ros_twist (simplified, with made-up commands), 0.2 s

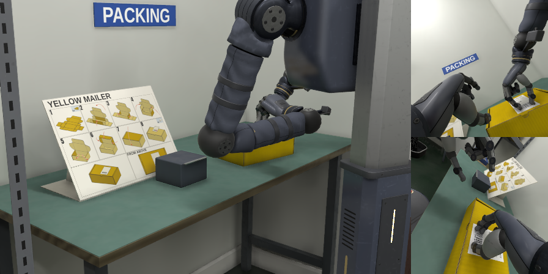R 506 -83 98, 0 4 -100, -7 100 3, 27, tips 15 26 124, 24 67 125, 6 67 125, -10 40 66, -22 39 59. L 394 3 184, 83 1 -56, -55 -19 -82, 42, tips 15 -8 125, 15 -86 126, 6 -44 74, -10 -40 66, -22 -39 59. Base. Camera -951 845 486, 88 -41 -23, -42 -91 0

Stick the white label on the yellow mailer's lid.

right_twist: {linear: {x: 0.000, y: -0.001, z: 0.024}, angular: {x: 0.00, y: 0.00, z: 0.00}}
right_gripper: {position: 0.027}
right_thumb: {thumb_x: 0.000, thumb_y: 0.000, thumb_z: 0.000}
right_index: {index_x: 0.000, index_y: 0.000, index_z: 0.000}
right_middle: {middle_x: 0.000, middle_y: 0.000, middle_z: 0.000}
right_ring: {ring_x: 0.000, ring_y: 0.000, ring_z: 0.000}
right_little: {little_x: 0.000, little_y: 0.000, little_z: 0.000}
left_twist: {linear: {x: 0.000, y: 0.000, z: 0.000}, angular: {x: 0.00, y: 0.00, z: 0.00}}
left_gripper: {position: 0.042}
left_thumb: {thumb_x: 0.000, thumb_y: 0.000, thumb_z: 0.000}
left_index: {index_x: 0.000, index_y: 0.000, index_z: 0.000}
left_middle: {middle_x: 0.000, middle_y: 0.000, middle_z: 0.000}
left_ring: {ring_x: 0.000, ring_y: 0.000, ring_z: 0.000}
left_little: {little_x: 0.000, little_y: 0.000, little_z: 0.000}
cmd_vel: {linear: {x: 0.000, y: 0.000}, angular: {z: 0.00}}
